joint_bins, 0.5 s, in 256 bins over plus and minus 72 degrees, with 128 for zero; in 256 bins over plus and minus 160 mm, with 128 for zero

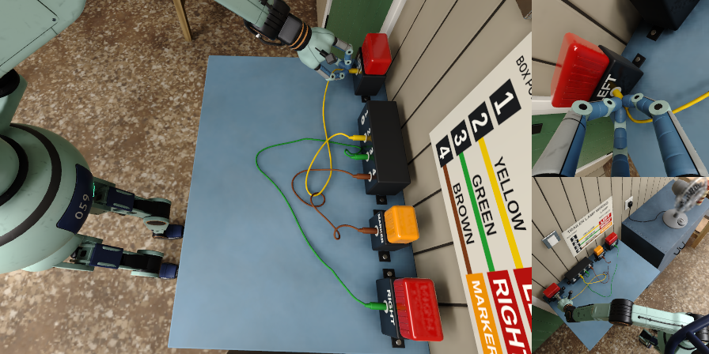R joints -35 60 71 75 -30 124, 682 371 52, 81 3 -58, -58 -3 -81, 2, tips 0 -6 143, 9 6 145, -9 5 146. Torso joints 285. Base. Camera 491 -191 628, -1 39 -92, 100 3 0

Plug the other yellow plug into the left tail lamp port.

128 127 131 126 127 131 0 128 128 128 128 127 128 128 128 128 128 128 128 128
